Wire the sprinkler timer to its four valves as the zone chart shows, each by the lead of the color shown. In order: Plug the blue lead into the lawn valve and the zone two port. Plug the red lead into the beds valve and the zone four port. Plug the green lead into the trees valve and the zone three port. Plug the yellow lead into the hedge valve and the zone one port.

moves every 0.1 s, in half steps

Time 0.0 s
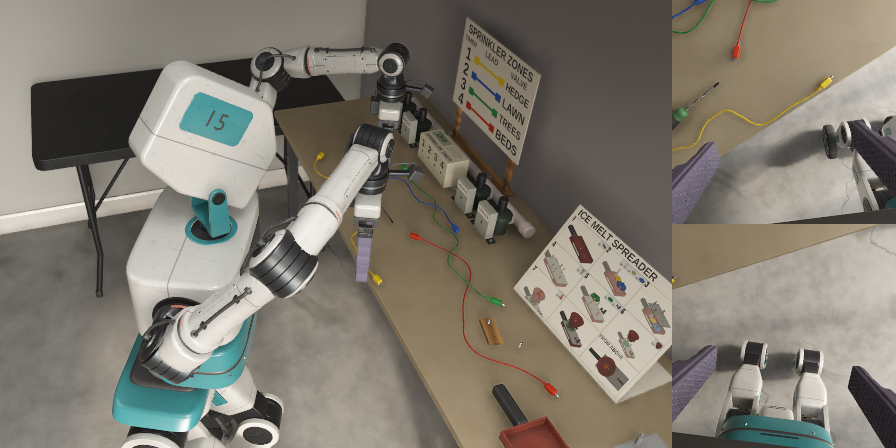C539 R521726502500600500491500400128e485673437 L538732598500600500491500400128e468682618

hold
hold
L499502501500502500500
L494504505500506500500
L490506507501510501500
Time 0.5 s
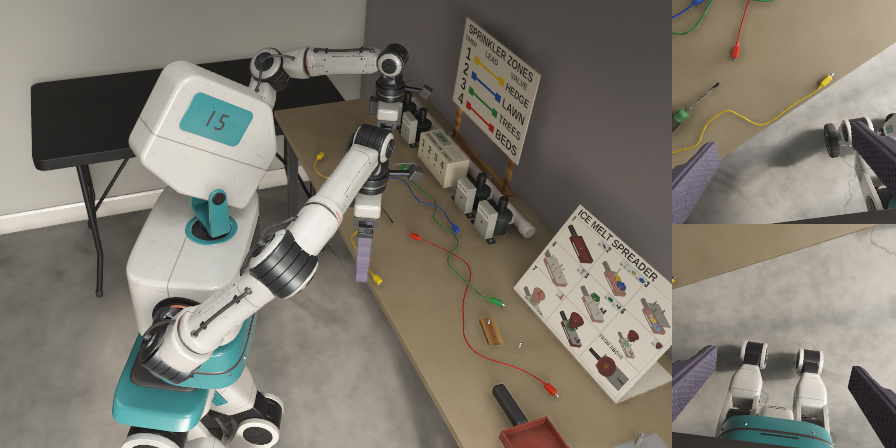C539 R521726502500600500491500400128e485673437 L538732599500600500489500401128e468683618

L487510509501512501500
L483514511501516501500e486504508
L478516512503520503500
L476518512503524503500
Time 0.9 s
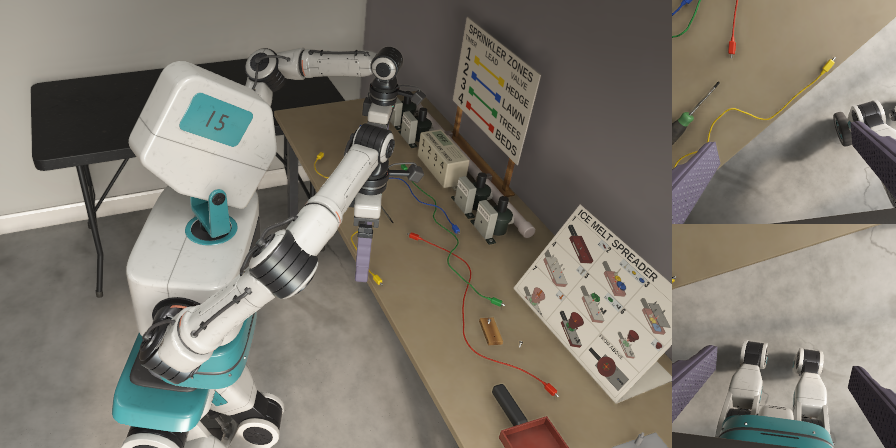C539 R521726502500600500491500400128e485674437 L533735601499600502474502403128e465685621

L474522513503526503500e482512516
L471526516504530504500e480512516
L468528513503536506500e480518519
L464532512503540506500e478522520
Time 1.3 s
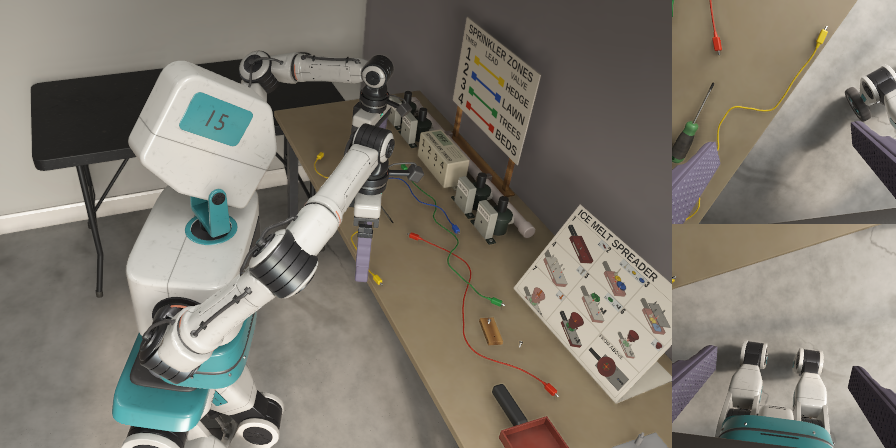C539 R521726502500600500491500400128e485673437 L527741604496600505450502413128e460688625

L463536510503544506500e477526522
L463540507500548506500e477530522
L462542503500554506500e478534523
L462546497501558507500e481536523
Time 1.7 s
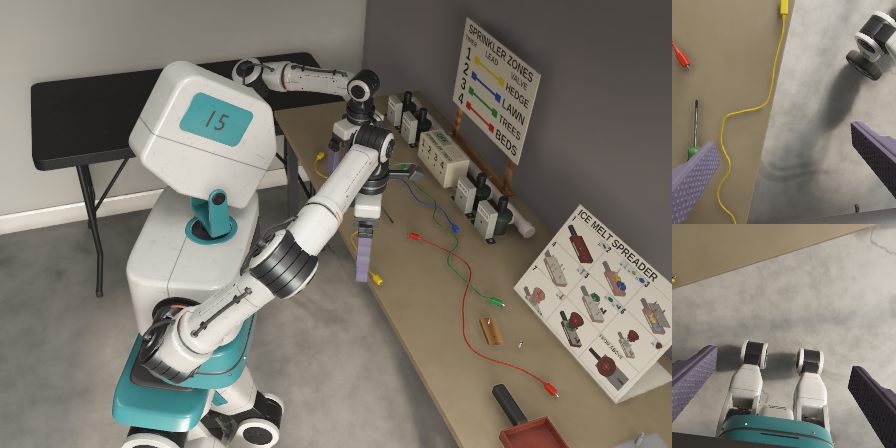C539 R521726502500600500491500400128e485674437 L518751605495600507420500439128e455695630

L464548490500562506500e482538522
L472554482499568501500e482544522
L501558466496566487500e486554524
L548548449487544468500e491552519
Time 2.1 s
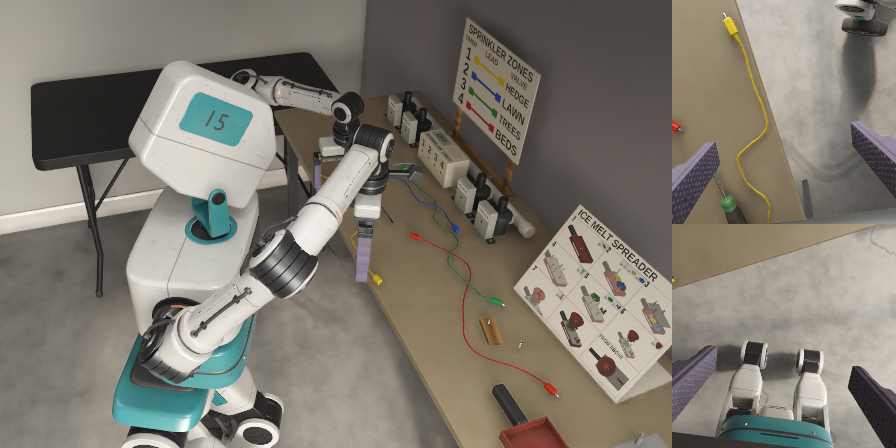C539 R521726502500600500491500400128e485673437 L516763599505600506402506484128e451706635

L587524444479516457500e498540513
L605500448472494452500e500532508
L612482450468484451500e498526507
L613464452465482451500e500522506
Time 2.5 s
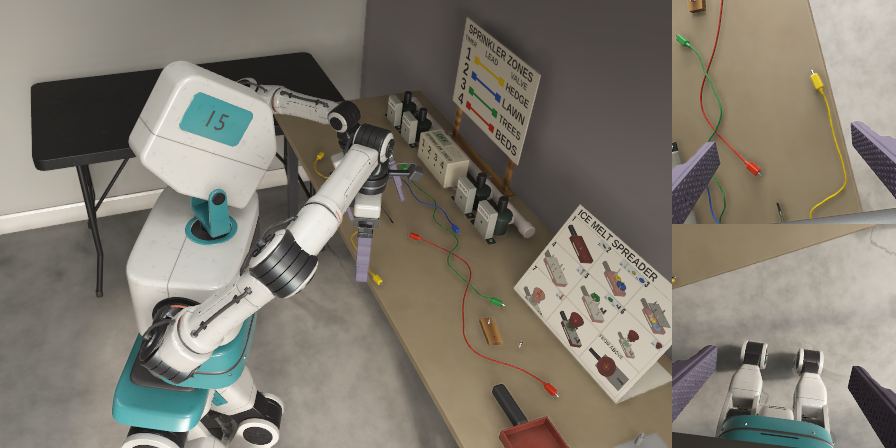C539 R521726502500600500491500400128e485673437 L539762588540591487410536476128e451713638

L612448453461482452500e500522506
L606434453458484452500e503526506
L598422452456488450500e501522504
L589408452455492452500e504522504
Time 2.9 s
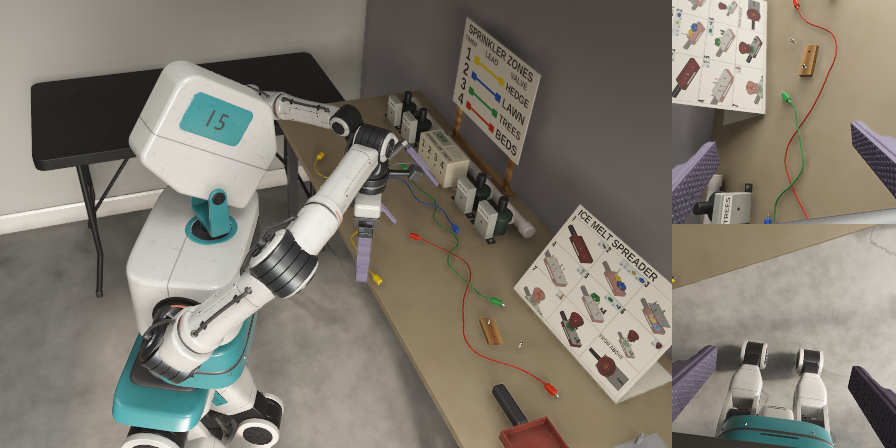C539 R521726502500600500491500400128e485673437 L561747577571563468430555454128e451718639

L575396454452496452500e507522502
L561386460452498452500e504518502
L546374470456502450500
L532366487466504446500
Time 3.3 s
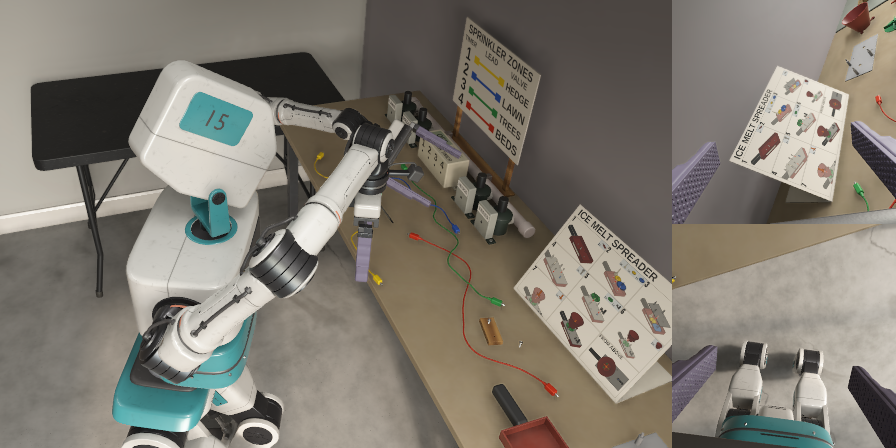C539 R521726502500600500491500400128e485673437 L573721569586520453451559436128e453723640

L515360510478502441500
L495356532491502437500
L472356543508504435500
L450370544521506437500e449458493
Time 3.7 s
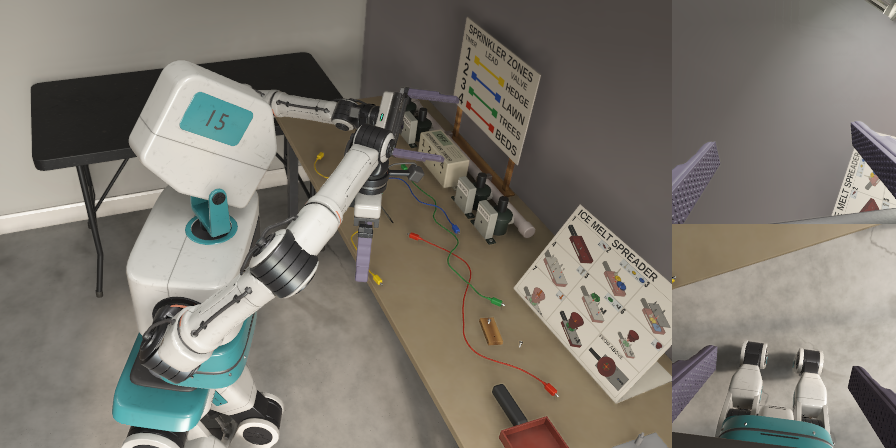C539 R521726502500600500491500400128e485673437 L570690576584478450481575436128e447718639

L430394533532508440500e446474493
L412426517539512445500e446488493
L405468495546518449500e456498494
L411512469554522452500e476518501
